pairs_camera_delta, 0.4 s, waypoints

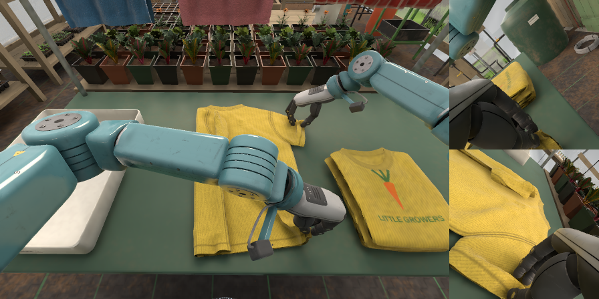R 240 -88 621, 0 64 77, -91 -33 27, 16, tips 15 31 124, 21 61 126, 4 62 125. L 166 151 368, 16 67 73, -99 14 9, 0, tips 16 -38 125, 21 -52 126, 5 -46 125. Base. Head 0 50. Camera 436, 0 -64 -77

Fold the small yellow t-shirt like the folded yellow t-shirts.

R: position x=-3 y=+2 z=+4 rotation rx=-0.2 ry=+0.1 rz=-0.2 grip=-13 thumb thumb_x=+0 thumb_y=+5 thumb_z=+0 index index_x=+0 index_y=-10 index_z=+0 middle middle_x=+0 middle_y=-8 middle_z=+0 | L: position x=+0 y=+0 z=+0 grip=+1 thumb thumb_x=+3 thumb_y=-36 thumb_z=-18 index index_x=-3 index_y=+23 index_z=-12 middle middle_x=+1 middle_y=+10 middle_z=-6 | base forward=+0 left=+0 turn_left=+0.0 | head pan=+0.0 tilt=-0.1
